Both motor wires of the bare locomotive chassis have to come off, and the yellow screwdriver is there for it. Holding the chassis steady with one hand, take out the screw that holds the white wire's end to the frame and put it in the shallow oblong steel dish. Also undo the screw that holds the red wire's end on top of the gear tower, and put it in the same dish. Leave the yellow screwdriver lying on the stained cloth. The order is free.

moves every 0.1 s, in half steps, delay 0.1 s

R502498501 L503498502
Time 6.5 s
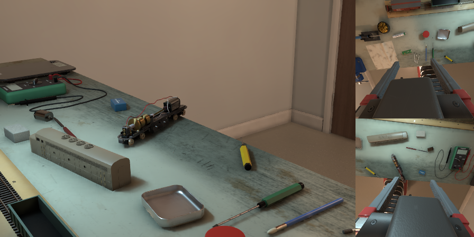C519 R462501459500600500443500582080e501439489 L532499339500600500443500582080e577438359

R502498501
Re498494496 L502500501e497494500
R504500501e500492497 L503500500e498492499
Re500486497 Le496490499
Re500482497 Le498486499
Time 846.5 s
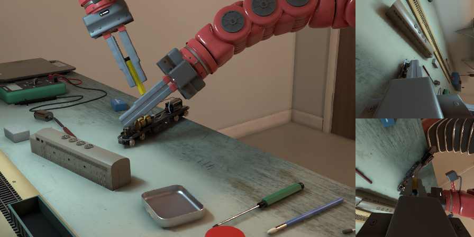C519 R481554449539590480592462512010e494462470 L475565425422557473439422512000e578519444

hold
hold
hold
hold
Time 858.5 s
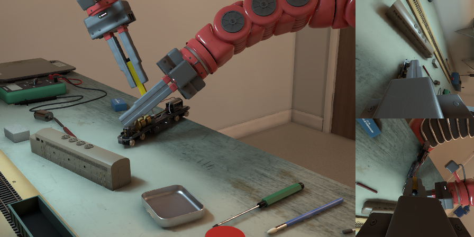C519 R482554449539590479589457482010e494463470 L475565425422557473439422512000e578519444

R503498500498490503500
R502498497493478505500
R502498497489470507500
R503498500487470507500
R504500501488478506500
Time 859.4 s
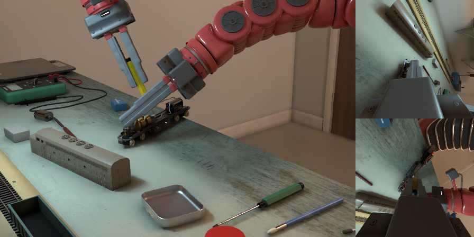C519 R482554449539590480592461503010e494462470 L475565425422557473439422512000e578519444

R503498500496490502500
R503498500492480504500
R503498500488472506500
R503498500487470507500
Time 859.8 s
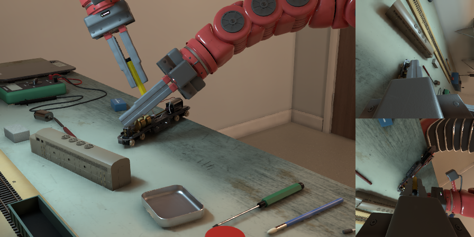C519 R482554449539590480592461507010e494462470 L475565425422557473439422512000e578519444

R504498498491478505500
R504498498495486503500
hold
hold
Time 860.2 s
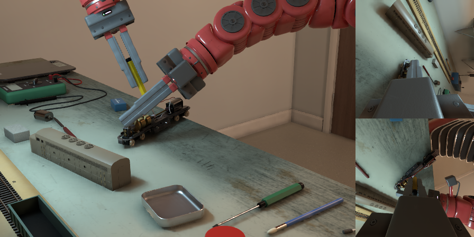C519 R482554449539590480591465522010e494462470 L475565425422557473439422512000e578519444

hold
R503498500495490503500
R504498498491480505500
R503498500488472506500
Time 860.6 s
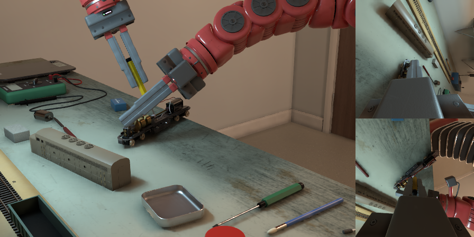C519 R482554449539590480591466526010e493461470 L475565425422557473439422512000e578519444

R504498498487470507500
R503498500489478504500
hold
hold
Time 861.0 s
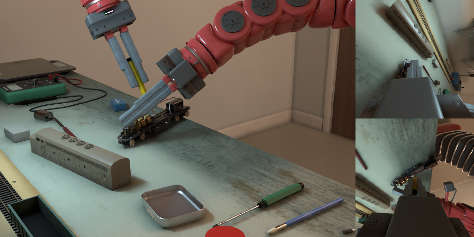C519 R482554449539590481587471540010e493461470 L475565425422557473439422512000e578519444

hold
hold
hold
R500496500
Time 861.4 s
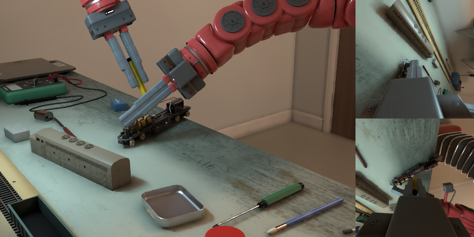C519 R482554449539590480586471542010e493461470 L475565425422557473439422512000e578519444

R499494502
R499492502
hold
hold
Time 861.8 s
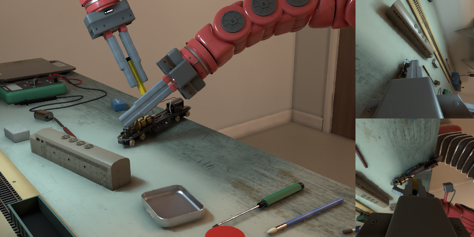C519 R482554449539590480586472542010e493461471 L475565425422557473439422512000e578519444

hold
hold
R502498501512528494500
R500498500525558487500
R501498498536580483500
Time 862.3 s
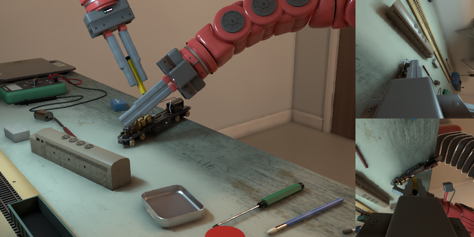C519 R481554449539590480587470539010e493461471 L475565425422557473439422512000e578519444

R501498498540588481500
R503496500540592481500
R503498502538588481500
R501500498528564487500
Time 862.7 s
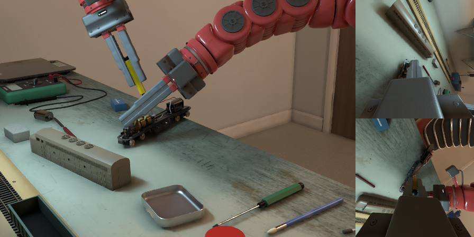C519 R481554449539590480590458489010e494463470 L475565425422557473439422512000e578519444

R498502496
R499504494
R500504497
R498502499
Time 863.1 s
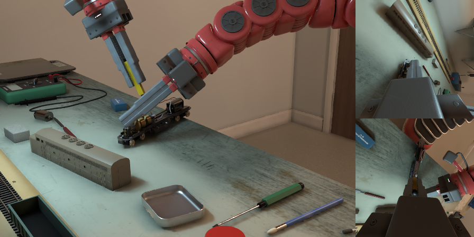C519 R481554448540590481580456460010e495465470 L475565425422557473439422512000e578519444

R496498502
R496498505
R498496506
R499498504
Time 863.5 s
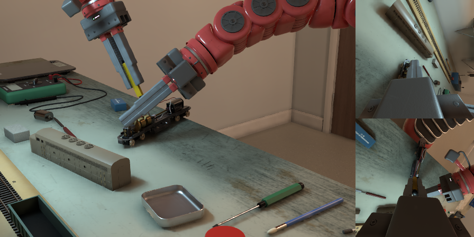C519 R480555448539590480580456460010e495467471 L475565425422557473439422512000e578519444

R498498503e495506509
R496498505e491506511
R493498505e492502514
R496498505e493506509
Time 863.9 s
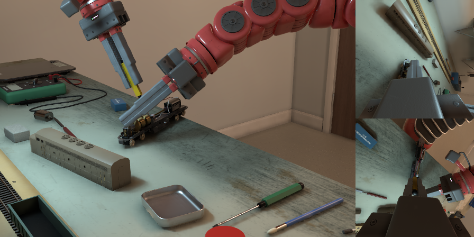C519 R479555449540590480580456460010e494468472 L475565425422557473439422512000e578519444

Re498506506
R504498501
R507496498
R508492499
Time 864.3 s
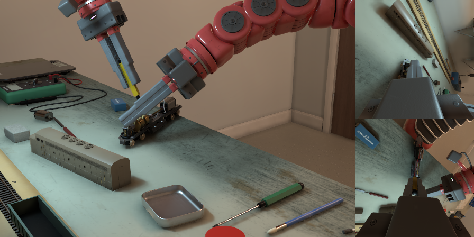C519 R478555449539590480580456460010e493468473 L475565425422557473439422512000e578519444

R508488499
hold
hold
hold
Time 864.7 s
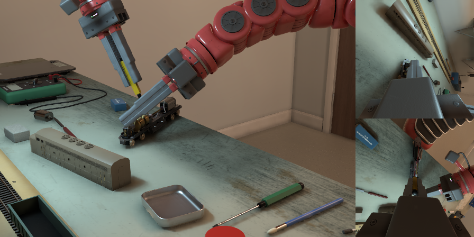C519 R479554449539590480580456460010e492464472 L475565425422557473439422512000e578519444

R504498501
hold
hold
hold
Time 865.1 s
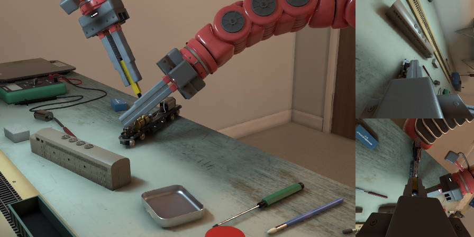C519 R479554449539590481580456460010e492464472 L475565425422557473439422512000e578519444

R503498502
R505500504
R505502504
R504502501
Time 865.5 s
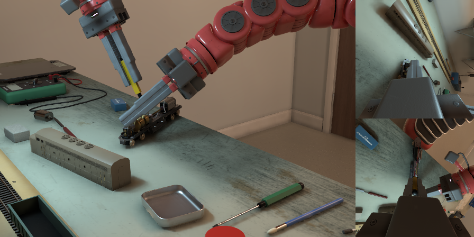C519 R479554450539590481580456460010e492464472 L475565425422557473439422512000e578519444

R503502500
R503502500500502500500
hold
hold
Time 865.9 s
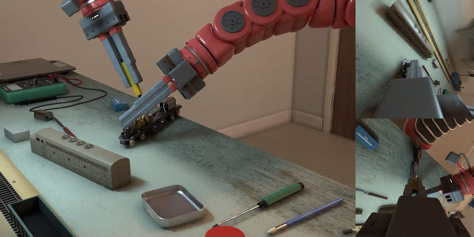C519 R479555450539590481580456459010e493465472 L475565425422557473439422512000e578519444

hold
hold
R506496499
hold
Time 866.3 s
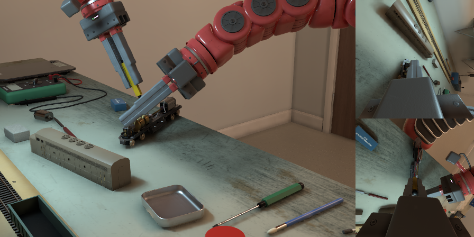C519 R479555450539590480580456459010e493465473 L475565425422557473439422512000e578519444

hold
R506498499
R506498499
hold
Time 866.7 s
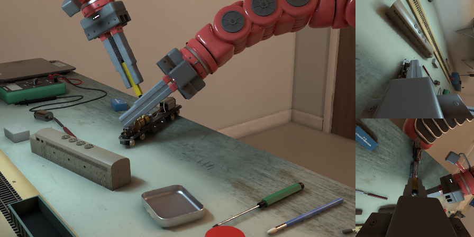C519 R479555450539590480580456459010e492464472 L475565425422557473439422512000e578519444

hold
hold
hold
hold
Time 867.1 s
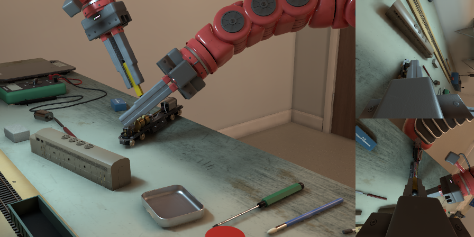C519 R480555450539590480580456459010e492463472 L475565425422557473439422512000e578519444

hold
hold
hold
hold
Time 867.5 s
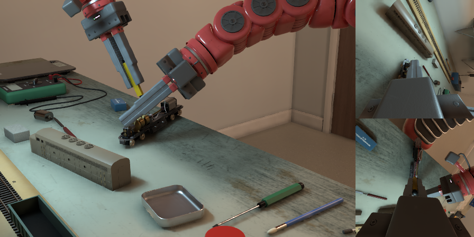C519 R480555450539590480580456459010e492464472 L475565425422557473439422512000e578519444

hold
hold
hold
hold
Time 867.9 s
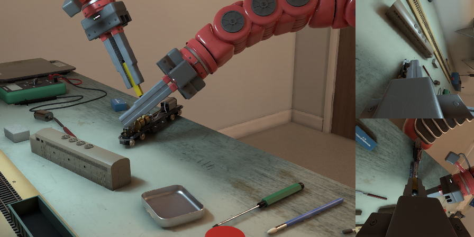C519 R480555450539590480580456459010e492464472 L475565425422557473439422512000e578519444

R503496500
hold
hold
R503496500
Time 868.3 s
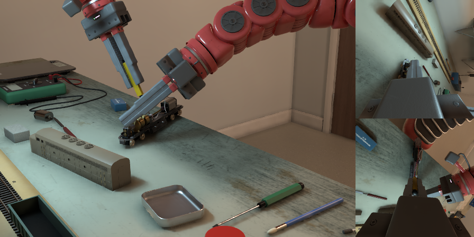C519 R480555450539590480580456459010e492463472 L475565425422557473439422512000e578519444

hold
hold
R503496500
hold
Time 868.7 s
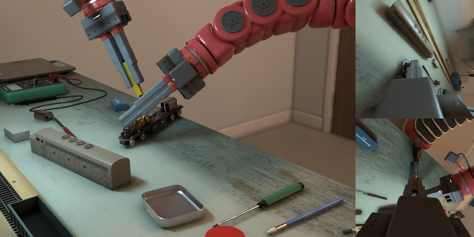C519 R480555450539590480580456459010e492463472 L475565425422557473439422512000e578519444

hold
hold
R503496500
hold
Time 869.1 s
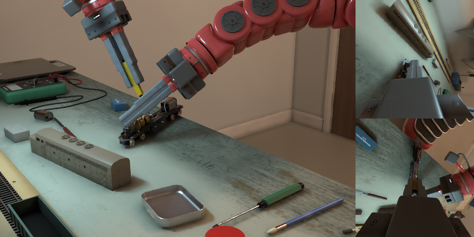C519 R480555450539590480580456459010e492463472 L475565425422557473439422512000e578519444

hold
R503496500
hold
hold
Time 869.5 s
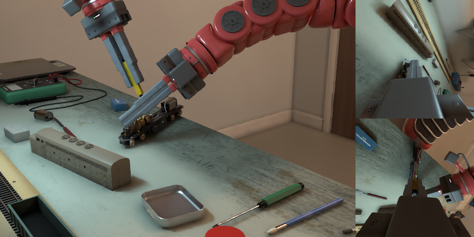C519 R480555450539590480580456459010e492463472 L475565425422557473439422512000e578519444

hold
hold
hold
hold
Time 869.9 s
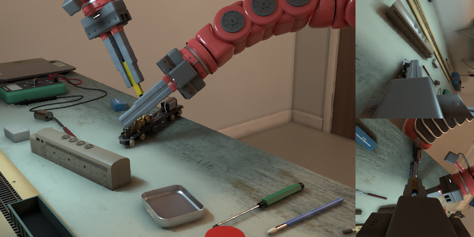C519 R480555450539590480580456459010e492463472 L475565425422557473439422512000e578519444

hold
hold
R502496501
R499494502
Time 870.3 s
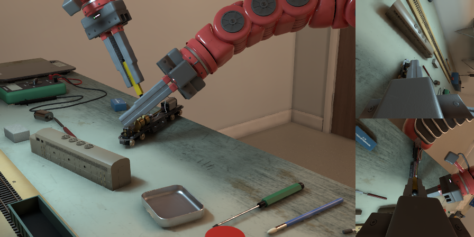C519 R480555450539590480580456459010e492463472 L475565425422557473439422512000e578519444

R499492502
R499492502
R502492501
hold
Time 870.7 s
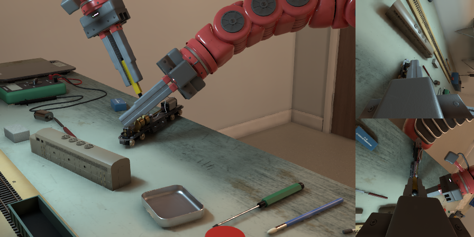C519 R479554450539590480580456459010e492463472 L475565425422557473439422512000e578519444

hold
hold
R503498500483460509500
R503498500466420517500
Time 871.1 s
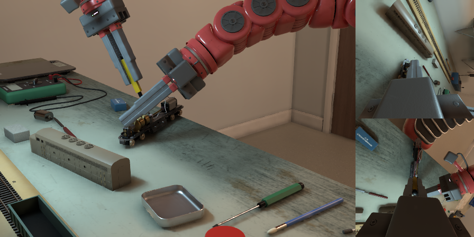C519 R479553450539590480580456459010e492463472 L475565425422557473439422512000e578519444

R503496500453390524500
R503496500450386525500
R503496500462416519500
hold
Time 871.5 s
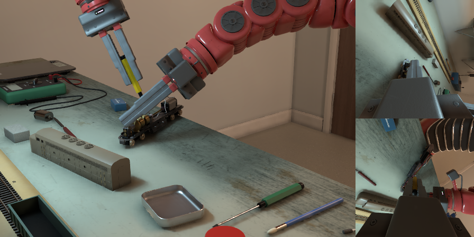C519 R479553450539590481592462512010e491462473 L475565425422557473439422512000e578519444

hold
hold
R503498500499498502500
hold
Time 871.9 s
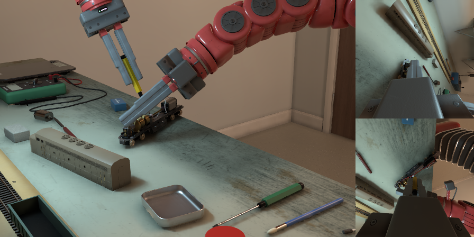C519 R479553450539590480589469534010e491461473 L475565425422557473439422512000e578519444

hold
hold
R503496500484462508500
R503496500466422517500
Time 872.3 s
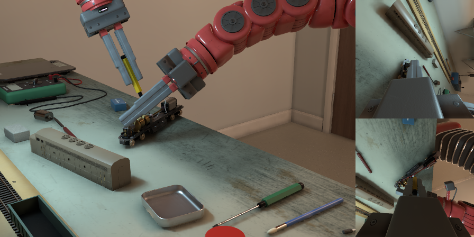C519 R479554450539590480589469534010e491461474 L475565425422557473439422512000e578519444

R503496500453390524500
R503498500450386525500
R504498501462416519500
hold
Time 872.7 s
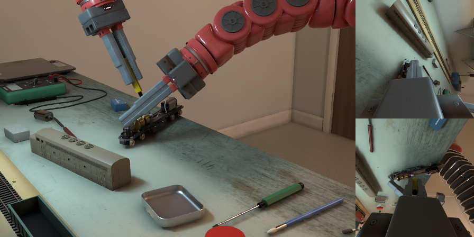C519 R479553450539590481563490577010e490460475 L475565425422557473439422512000e578519444

R503496500492482504500
hold
hold
hold
